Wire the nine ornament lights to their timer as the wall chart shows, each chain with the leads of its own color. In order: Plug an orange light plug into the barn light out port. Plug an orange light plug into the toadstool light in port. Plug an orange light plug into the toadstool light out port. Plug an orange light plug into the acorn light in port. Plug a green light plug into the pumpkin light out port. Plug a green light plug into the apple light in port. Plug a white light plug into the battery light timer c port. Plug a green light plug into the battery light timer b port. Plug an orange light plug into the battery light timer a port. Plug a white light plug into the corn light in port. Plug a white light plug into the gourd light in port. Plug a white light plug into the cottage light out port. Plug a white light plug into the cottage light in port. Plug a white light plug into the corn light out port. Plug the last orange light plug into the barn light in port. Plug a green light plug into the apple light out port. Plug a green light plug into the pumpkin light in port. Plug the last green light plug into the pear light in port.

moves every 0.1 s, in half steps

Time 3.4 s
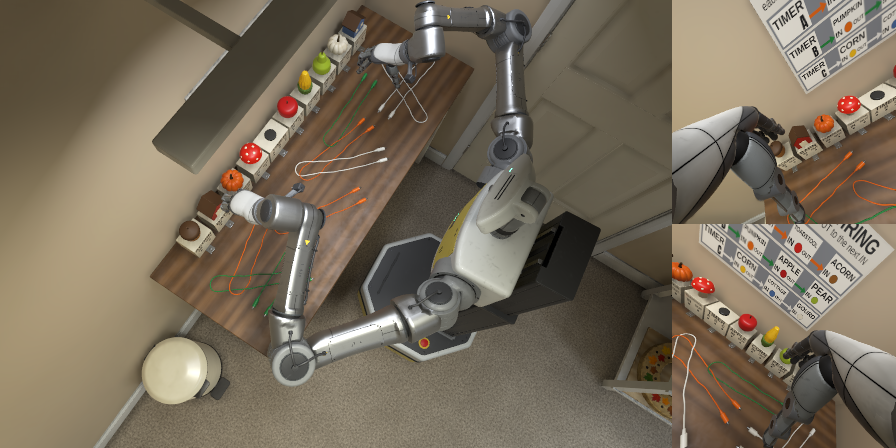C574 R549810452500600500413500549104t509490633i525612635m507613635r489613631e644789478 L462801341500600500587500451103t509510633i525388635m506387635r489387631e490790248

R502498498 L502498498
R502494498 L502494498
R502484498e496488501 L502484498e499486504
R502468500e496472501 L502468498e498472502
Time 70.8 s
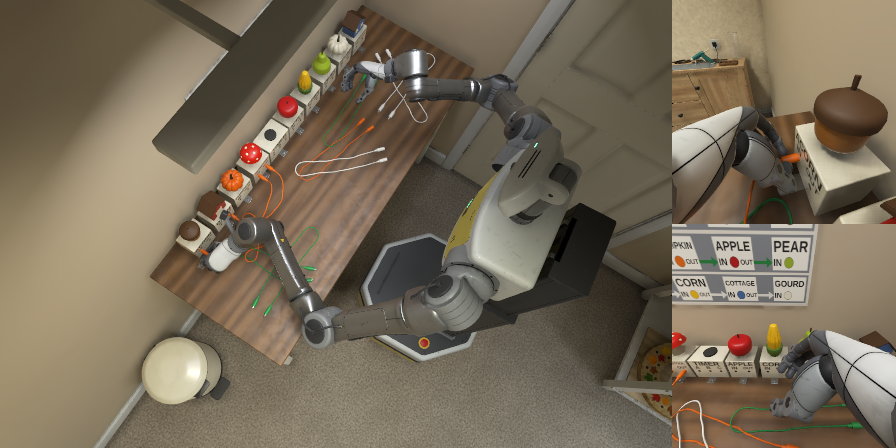C574 R532835453459584464435500576040t514523634i525579635m506579635r489580631e650832455 L419871329454584527550501586004t517464622i519436623m507451568r489453560e512834269

Lt498511500i498489500m500501506r500501505
Lt498511500i498489500m499500506r500501506
Li499492500m499500506r500501506
Lt499503500i499496500m500501505
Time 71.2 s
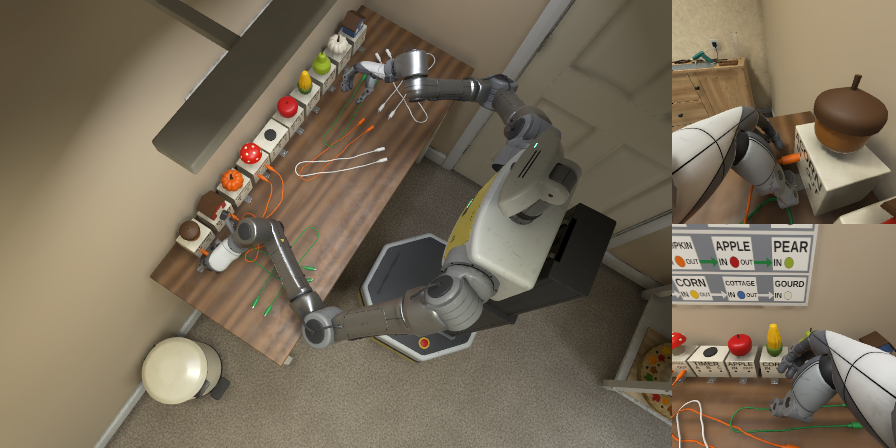C574 R532835453459584464435500576040t514523634i525579635m506579635r489580631e650832455 L419871329454584527550500586023t515477622i517423624m507452576r489455568e512834269

Lm500501504r500501503
Lr500501502
hold
Lm500500501
L502492498
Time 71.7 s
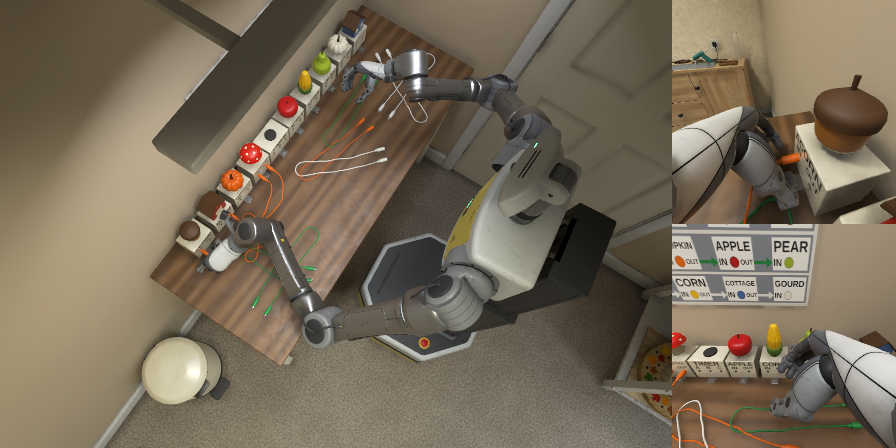C574 R532835453459584464435500576040t514523634i525579635m506579635r489580631e650832455 L419871329454584527550500586024t515477622i517422623m507453580r489457571e512834269

L505482497
L512470497502502500500e494492489
L527464502502508500500e496494480
L542464515500514500500e502498481
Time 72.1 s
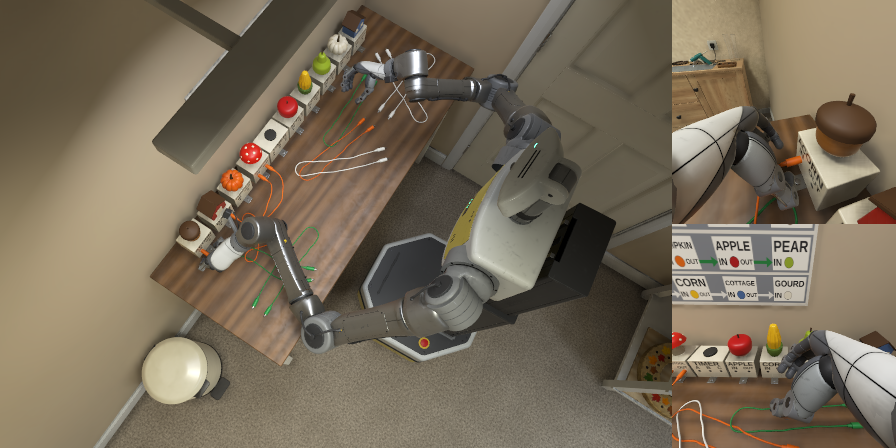C574 R532835453459584464434500576040t514523634i525579635m506579635r489580631e650832455 L423864330455584529554500584024t515477622i517422623m507453580r489457571e511833266

L557466535500520500500e506504490
L565470553500522500500e506506501
L568474565500524500500e505508511
R502500500 L569478573500526500500e502508518
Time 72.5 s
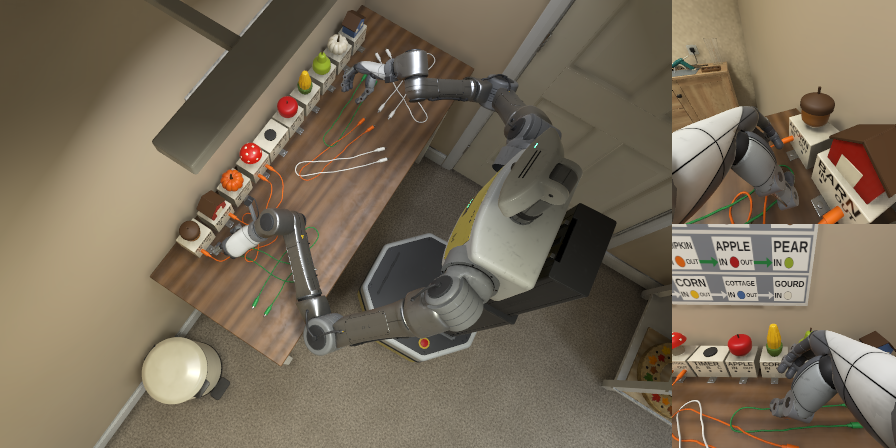C574 R532835453459584464435500576040t514523634i525579635m506579635r489580631e650832455 L436859342459584536566500575024t515477622i517422623m507453580r489457571e513834265

L570480575500526500500e501508524
L568482577500526500500e503506530
L566484578500526500500e501504534
R502498498 L566486578502526498500e500504537
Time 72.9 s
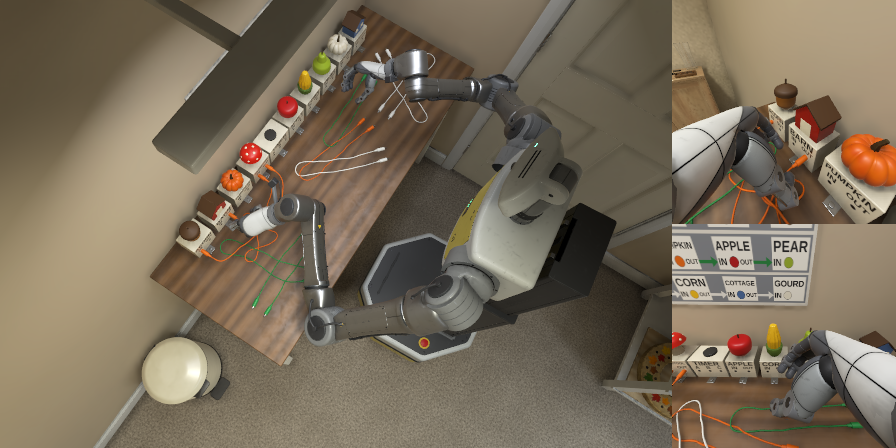C574 R532835453459584464435500576040t514523634i525579635m506579635r489580631e650832455 L451855359466584542579501561024t515477622i517422623m507453580r489457571e513836270

L567488580502526498500e500504539
L562486578502526500500e501502541
L564488578500526500500e501502543
L564492578500526500500e502502545
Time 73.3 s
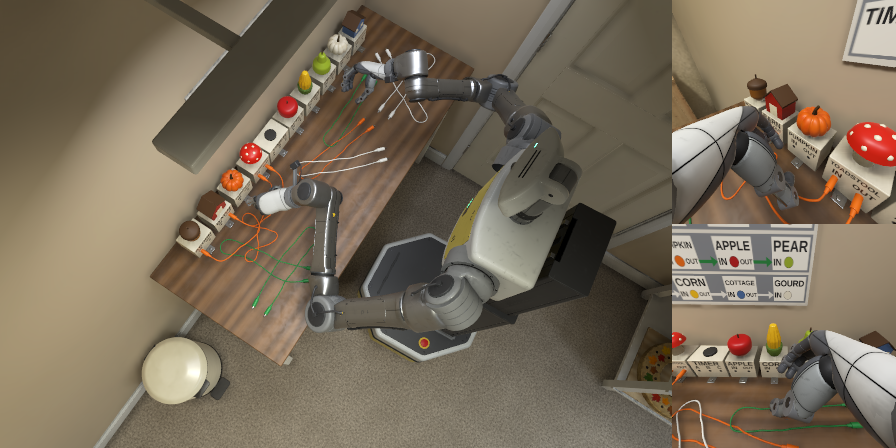C574 R532835453459584464435500576040t514523634i525579635m506579635r489580631e650832455 L463853374474584547588500548024t515477622i517422623m507453580r489457571e514836279

L563492580502526500500e502500547
L563492580502526500500e502498549
L562492578502526500500e503496551
L560494579502526500500e505494552
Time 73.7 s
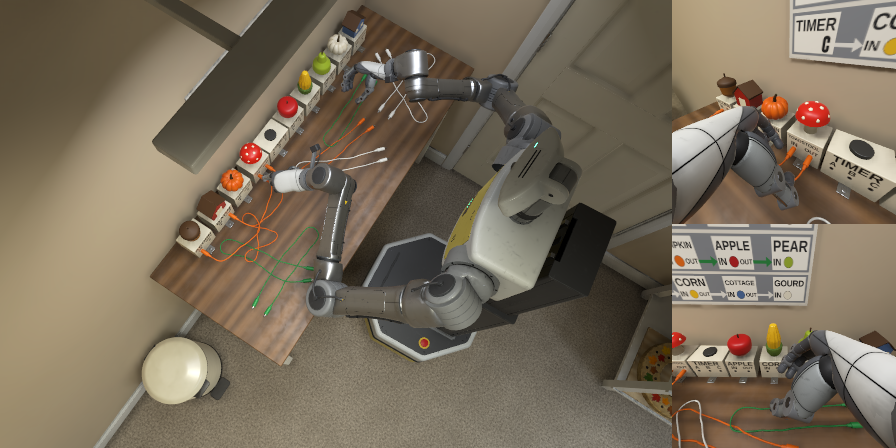C574 R532835453459584464435500576040t514523634i525579635m506579635r489580631e650832455 L477852394484584552596500528024t515477622i517422623m507453580r489457571e514836289

L561496581502526500500e506494554
L560498579500524500500e506492554
L558500575500524500500e505492552
L552500570502526500500e506492544
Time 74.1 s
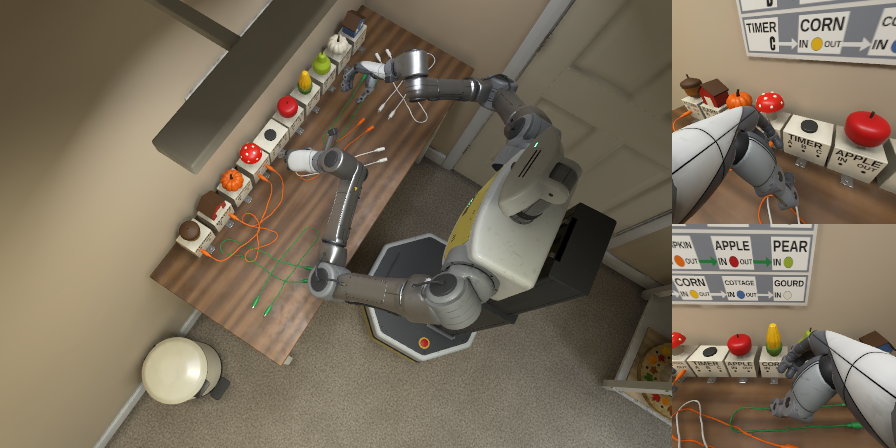C574 R532835453459584464435500576040t514523634i525579635m506579635r489580631e650832455 L490852411493584553599501511024t515477622i517422623m507453580r489457571e515835300

L543504558502526500500e503492530
L532506544502524500500
L522510528502520500500
L513510513502512500500
